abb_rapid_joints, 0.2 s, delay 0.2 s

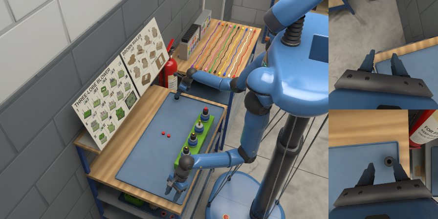R joints 10 20 68 7 -64 163, 642 -285 73, 42 4 -91, 10 -99 0, 51. L joints 39 -8 113 -11 -81 -155, 353 491 128, 18 38 -91, 90 -43 0, 47. Torso joints 809. Base. Camera 41 1214 1557, 30 -63 -71, -91 -41 -2
T_ROB_R: MoveAbsJ [9.6,20.0,67.8,7.3,-63.8,162.8], vmax, fine, tool0;
T_ROB_R: g_MoveTo 51.3;
T_ROB_L: MoveAbsJ [39.3,-8.4,112.5,-10.6,-81.3,-155.5], vmax, fine, tool0;
T_ROB_L: g_MoveTo 47.1;
Set_torso [808.7];
Set_base [0.0,0.0,0.0];

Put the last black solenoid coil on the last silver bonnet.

T_ROB_R: MoveAbsJ [10.9,22.2,63.6,6.7,-61.6,163.3], vmax, fine, tool0;
Set_base [-0.2,0.1,0.0];
